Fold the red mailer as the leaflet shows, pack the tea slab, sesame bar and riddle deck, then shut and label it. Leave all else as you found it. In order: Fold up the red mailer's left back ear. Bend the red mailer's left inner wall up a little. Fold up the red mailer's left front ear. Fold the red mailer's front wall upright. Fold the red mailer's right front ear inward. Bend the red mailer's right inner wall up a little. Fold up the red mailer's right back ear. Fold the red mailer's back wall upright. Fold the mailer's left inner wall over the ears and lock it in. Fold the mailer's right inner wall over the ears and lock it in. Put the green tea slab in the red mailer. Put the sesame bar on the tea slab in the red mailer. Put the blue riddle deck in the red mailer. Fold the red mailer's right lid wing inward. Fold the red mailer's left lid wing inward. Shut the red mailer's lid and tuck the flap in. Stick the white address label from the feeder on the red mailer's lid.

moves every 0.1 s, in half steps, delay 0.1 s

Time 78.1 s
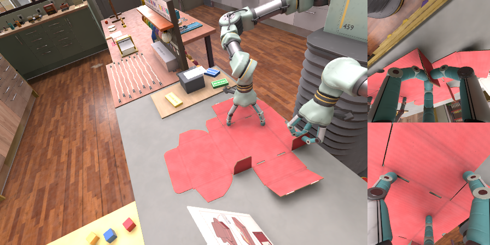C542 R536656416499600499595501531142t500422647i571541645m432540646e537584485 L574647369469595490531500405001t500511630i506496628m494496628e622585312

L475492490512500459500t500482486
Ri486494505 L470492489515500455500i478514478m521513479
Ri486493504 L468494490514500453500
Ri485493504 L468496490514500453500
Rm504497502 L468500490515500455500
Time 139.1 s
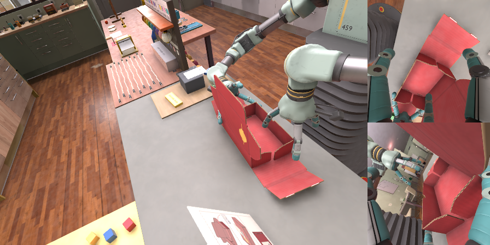C542 R531634408532510406497599510142t500399633i590551634m410551633e558621517 L560625358500600500480500402142t500582647i571459646m429459646e616561316

L508506452511484503500t500497500i497502500m503502500
L509508448511484503500t500497499i497501499m502501499
L511508447511482503500i500500498m500499498
L509508448511482503500t500498499i498501499m502501499
L509506450511482503500t500496500i497502500m503502500
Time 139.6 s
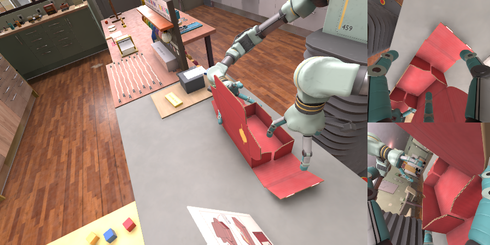C542 R531634408532511406497599510142t500399633i590551634m410551633e558621517 L561627349498600507490506401136t500577647i565462647m434462647e622564311

L507506450513484501500t500495500i496502500m503502500
L509506450513484501500t500496500i496502500m503502500
L509506448513484501500t500497500i496502500m503502500
L509508448511482501500t500498500i496502500m503502500
L509508450511482501500t500494500i496502500m503502500
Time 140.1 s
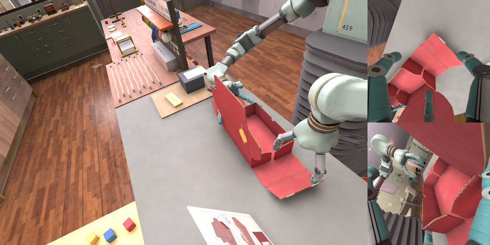C542 R531634408532511406497599510142t500399633i590551634m410551633e558621517 L562629339496599515501515401123t500571647i559466647m439465647e630568306

L507508450511484501500t500497500i496502500m503502500
L507506450513484501500t500494500i496502500m503502500
L507506450513484501500t500498500i496502500m503502500
L509506448513482501500t500494500i496503500m506503500
L509506450513484501500t500493500i496503500m503502500
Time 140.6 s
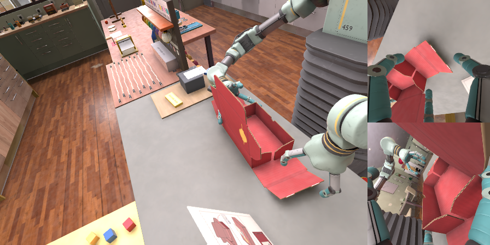C542 R531634408532511406497599510142t500399633i590551634m410551633e558621517 L563631329493597522513523404111t500564647i554469647m444468647e636571303

L509508450512484499500i496503500m506503500
L508510452510484499500t500494500i496502500m503502500
L506514453510484497500i496502500m507504500
L505520457508486498500t500495500i496502500m504502500
L504528462506488498500i496502500m504502500
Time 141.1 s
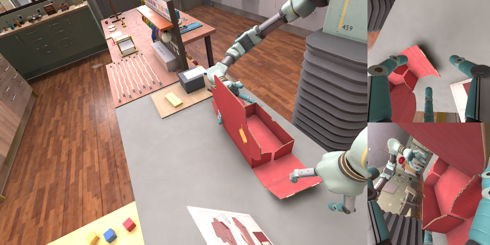C542 R531634408532511406497599510142t500399633i590551634m410551633e558621517 L564633319491595529524531408095t500555647i548472647m451472647e640573302

L502534470501490498500t500499500i496502500m504502500
L499540480498494499500t500496500i496503500
L497544488495496497500t500494500i496503500m504502500
L496548495493498498500t500494500i496503500m504502500
L497548497493500498500t500496500i496502500m504502500
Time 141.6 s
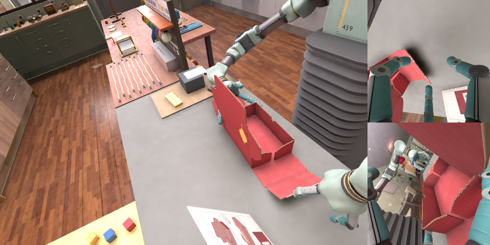C542 R531634408532511406497599510142t500399633i590551634m410551633e558621517 L564641313491595529529531409083t500549647i542476647m456475647e640577302

L498548499491500498500t500495500i496502500m504502500
L498548499491500498500t500495500i496502500m504503500
L496544499491500498500t500495500i496502500m504503500
L498532501m504503500
Lt500492498i490506498m510506498
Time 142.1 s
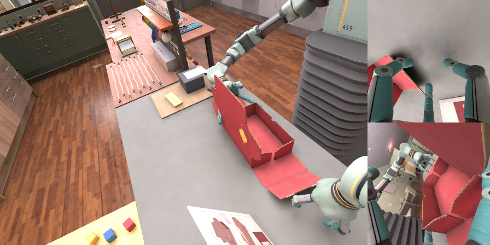C542 R531634408532511406497599510142t500399633i590551634m410551633e558621517 L563650313492597525530526408071t500542647i538478647m461478647e637581304

Lt500500499i499501500m502501500
L502498501t500501500
hold
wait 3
L505496503
hold
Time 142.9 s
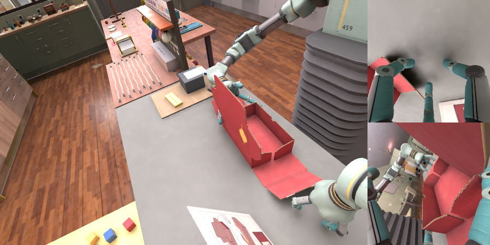C542 R531634408532511406497599510142t500399633i590551634m410551633e558621517 L563653312493597523530524408065t500541647i535480647m465480647e637582304

hold
hold
L502496501
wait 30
L494498522
L487498545502500501500
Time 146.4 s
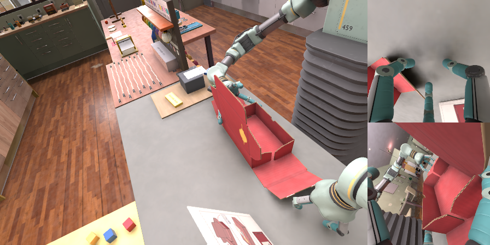C542 R531634408532511406497599510142t500399633i590551634m410551633e558621517 L563653313493597523530524408065t500541647i535480647m465480647e637582304

L480496563509500504500
L480492565518500505500
L482490563527500509500i500499500
L482492563536500511500i500496500m500497500
L486494556545500513500m499495500
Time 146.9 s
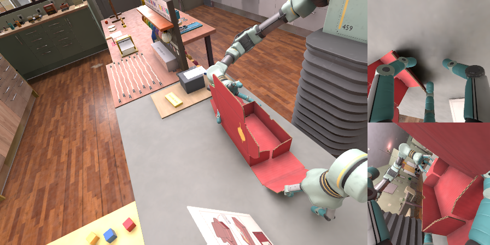C542 R531634409531512406496599511142t500399633i592552632m409551633e558620518 L559650323489594533529535411063t500541647i536484646m465484646e636584305

L489500544552502515500i500494501m499494500
L491490527557500518500i500496501
L497484519560500521500i500499500
L499484521560500521500i500501500
L498486523560500521500
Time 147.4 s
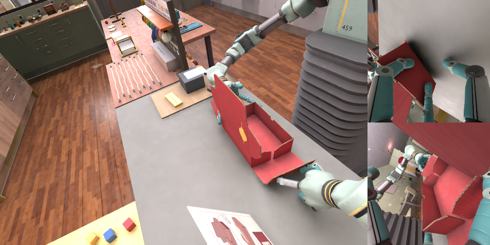C542 R531634408531511406497599510142t500399633i591552633m409551633e558621517 L557649331480574564523567430066t500541647i536479647m465479646e637592306

L493488527559500519500
L492488531559500519500
L490486538552500517500
L489480544543500515500i499500500m499497501
L487472553527500509500
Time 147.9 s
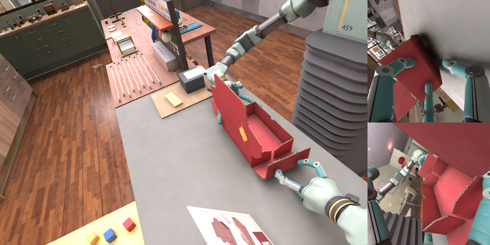C542 R531634408531511406497599510142t500399633i591552633m409551633e558621517 L555646337472540587512592462066t500541647i536480647m465480646e635602310

L487468558511500503500
L485464560498500499500
L485462560486500495500
L484466562478500494500m499500500
L482472565470500489500t500501500i501499500
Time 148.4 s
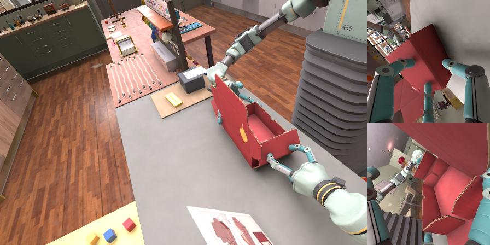C542 R531634408531511406496599510142t500399633i591552633m409551633e558621517 L551640348471536589511593466066t500541647i535480647m464478647e636605311

L482480565461500488500
L483486560457500487500m499500500
L487494551451500486500t500501500i501500500
L491502542448500485500t500500501i500501500
L492508531446500484500t500499500
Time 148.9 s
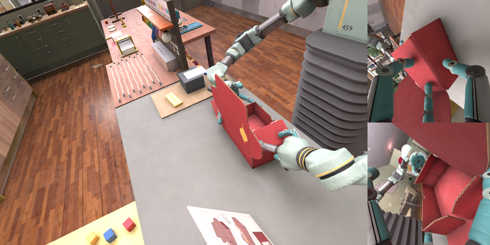C542 R531634408531511406496599510142t500399633i591552633m409551633e558621517 L548638359476561576519579442068t500542647i536479647m463478647e633597309

L494514524446500484500t500497500i498501500m502502500
L495516518448500485500t500494499i492504499m508505499
L495518514452500484500t500487496i483510495m517510495
L496518509455500485500t500476492i470518488m530518488
L497516505457500487500t500474490i469519484m531519484
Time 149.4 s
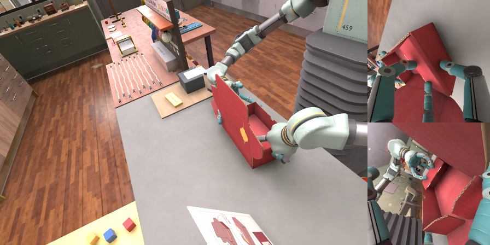C542 R531634408532511406496599510142t500399633i591551633m409551633e558621517 L546641363484585550526552419047t500533645i526483644m473484644e624586312

L497514503458500489500t500484495i483511493m516511493
L497510503459500488500t500485496i493506499m507505499
L495510504459500488500t500491498i502501504m498500504
L495514504459500486500t500495500i505499505m495498505
L495516504464500489500t500499501i508498505m492497505
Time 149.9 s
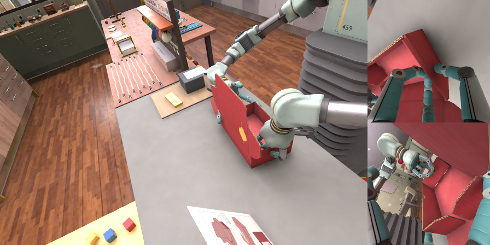C542 R531634408531511406496599510142t500399633i591552632m410551633e558621517 L546645362493597523530524408010t500521643i507494639m492494639e614578317

L496516499468500490500t500499500i508498504m492497504
L497518497475500492500t500530505i497504500m503504500
L498518494477500492500t500529504i488509494m512509494
Rt500501501i495498503m505498503 L495524491t500493499i503500502m498500502
Rt500502501i496498502 L495526491t500467492i497503498m504503498
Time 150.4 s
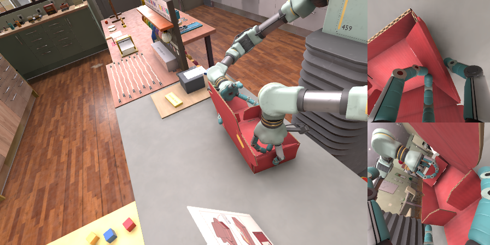C542 R531634408531511406497599510142t500399633i589551635m411551635e558621517 L544648361499600504531504405027t500543649i508494641m491494641e606573325

Rt500503502i496498502m504498502 L495522491t500455484i486509489m514509489
Rt500506504i493496504m507496504 L500518494t500455476i473518475m526519476
Lm524520476
Rt500506504i491495505m509495505 L502512499t500463479i475520475
Rt500506504i492495505m509495505 L504512499t500466481
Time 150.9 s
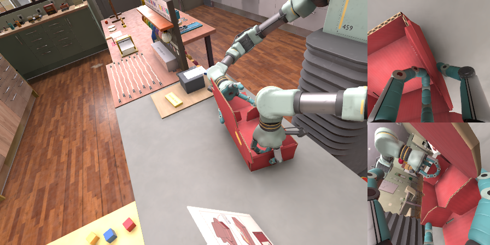C542 R531634408532511406496599510142t500405637i582547638m417548638e558621517 L543650359500600500531500405015t500525645i506491641m496490640e604574327

Rt500506504i491495505m509495505 Li475521474
Rt500506504i491495505m510495505 L504512499
Rt500507504i489494505m510494505 L505512496
Rt500511505i485492507m513492506
Rt500518507i479488509m519489508
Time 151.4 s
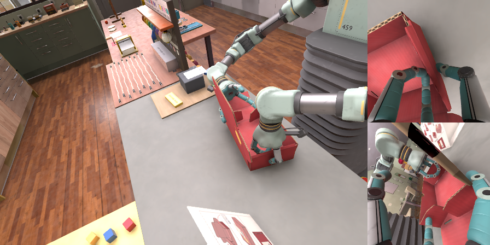C542 R531634408532511406496599510142t500415643i573542643m430541644e558621517 L543651358500600500531500405014t500523645i506491641m496490640e604574327

Rt500495499i505503499m492505498 Lt500469483m521520478
Ri511506496 Li475520475
Ri514508494m484509494
Ri505503497m494503497
hold
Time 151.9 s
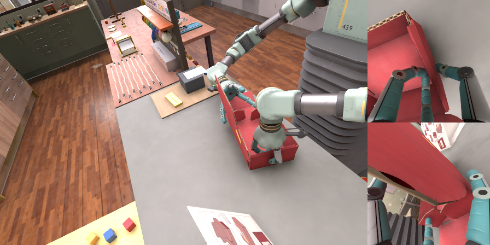C542 R531634408532510406496599510142t500412644i578545643m424544644e558621517 L543651358500600500530500405013t500522645i507491641m497490640e604574326

Ri498499501
Li474519474
R500498508
R494498533 Li475520475
R489496559t500501500m501500500
R492494579
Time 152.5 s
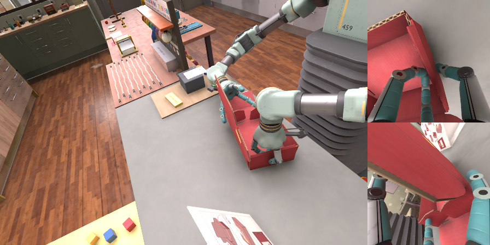C542 R531634409532510406497599510142t500412643i576544643m424544643e558621518 L544651358500600500530500405013t500522645i507491641m497490640e604574326

R505488588t500501501i497498502m503499502
R530474589t500508503i487492505m512493505
R557454580t500504503i496498503m504498503
R582428557t500504502i493496503m506496503
R596412532507502496500t500514504i481489505m518490505 L504510501500502500500
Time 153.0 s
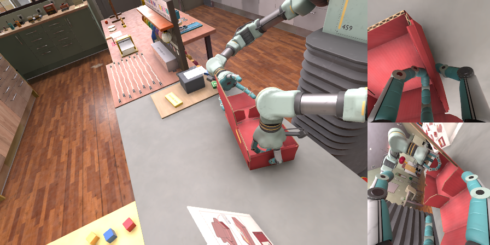C542 R533631426531511406496599510142t500418646i569539647m431540647e563616532 L543651358500600500531500405013t500522645i507491641m497490640e604574326

R599410504524504489500t500503500i500500499m500500499e506414569 L504510501500506500500
R594422489543508484500t500505502i493496502m508495502e485392552 L504510501502510499500
R578444481556512478500t500496498i508505496m492504496e466386526 L504510499502512499500
R562466477562518477500t500507501i493496501m507496501e459404503 L504508499502512499500
R548482477562522477500t500500499i504502498m496502498e454420482 L504508499500512500500
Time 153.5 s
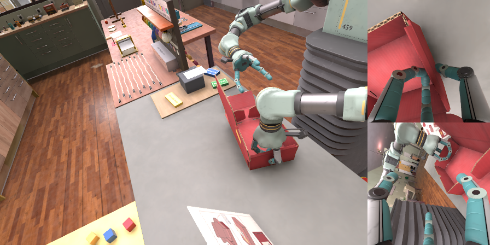C542 R551616429529526408503596528129t500424648i562536649m439536649e565599546 L544651358500600500527500404013t500522645i506491641m497490640e604574327

R539492475562528477500t500511502i489493502m512493502 L504508501500514500500
R534496472563530479500t500500499i504502498m496502498 L504508501500514500500
R533502468567538480500t500503500i499499500m501499500 L502508499502516499500
R532504466572544483500t500497498i506504497m494503497 L502506499502516499500
R533506462575554486500t500503500i498499500m502499500 L502506499502514499500i476520476
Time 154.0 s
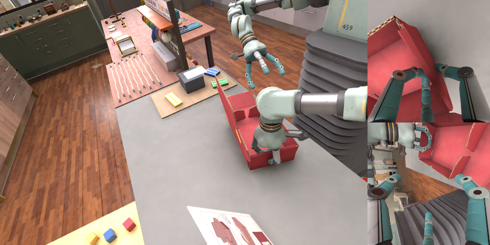C542 R560616424521560422525573563123t500430648i560534649m440535648e555586539 L544651358500600500518500402013t500522645i505490641m496490640e604574326

R534508458576560490500t500515500i482490501m518490501
R535510453573564495500t500502499i498499499m502499499 Lt500469481
R537512446571568501500t500500499i502501499m499501499
R542518433566568507500t500509500i491495500m510495500
R546522417561568512500t500501500i500500499m500500499 Lt500469482
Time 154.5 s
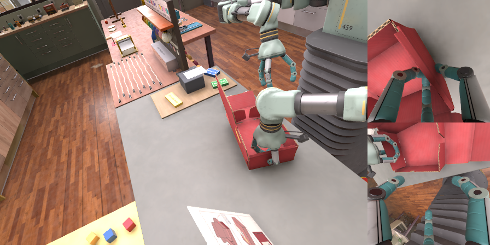C542 R566619417503590457557534575112t500435647i555532648m445531648e538574506 L543651358500600500513500401013t500521644i505490641m495490640e604574326

R546528394547554512500t500500499
R543534376532538510500t500502499i499499499m501499499
R535538362516520506500t500500499i501501499m499501499
R528540358t500506500i493496500m507496500
R518544358t500501500i500500499m500500499
